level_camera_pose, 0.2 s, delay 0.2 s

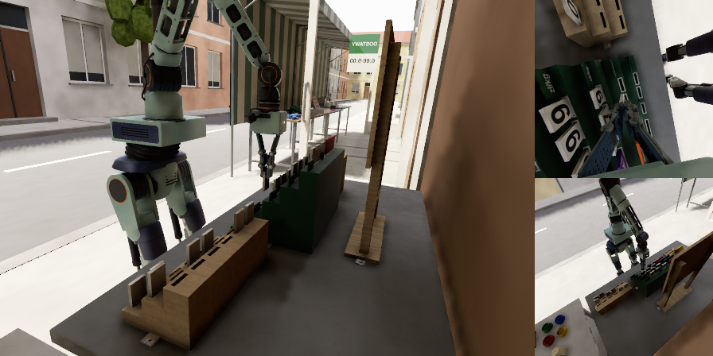R 8 243 887, 0 100 0, -92 1 40, 6. Base. Camera 422, 1 29 96, 100 -4 0
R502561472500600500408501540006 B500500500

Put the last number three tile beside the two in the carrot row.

R503567476501600500408501540000
